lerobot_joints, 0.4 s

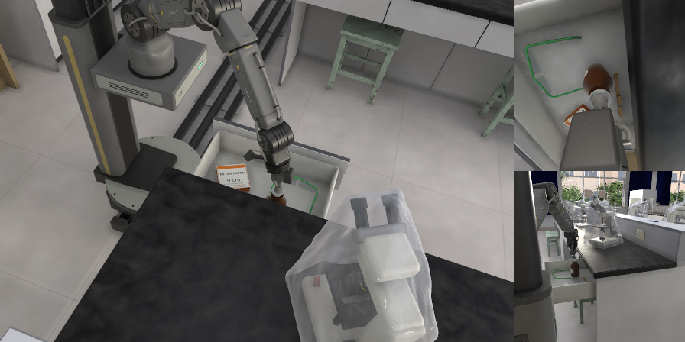R joints 24 54 -7 83 13 30 -38, 592 -291 152, 23 -12 -97, -2 -99 12, 0. Torso joints 435. Camera 649 -979 1094, -12 61 -78, 95 30 9
{"j1.pos": 23.8, "j2.pos": 53.6, "j3.pos": -7.5, "j4.pos": 82.7, "j5.pos": 12.6, "j6.pos": 29.6, "j7.pos": -37.5, "grip.pos": 0, "t1.pos": 434.9}

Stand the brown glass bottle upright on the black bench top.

{"j1.pos": 22.6, "j2.pos": 44.9, "j3.pos": -9.0, "j4.pos": 83.6, "j5.pos": 11.1, "j6.pos": 37.1, "j7.pos": -36.1, "grip.pos": 0, "t1.pos": 435.2}
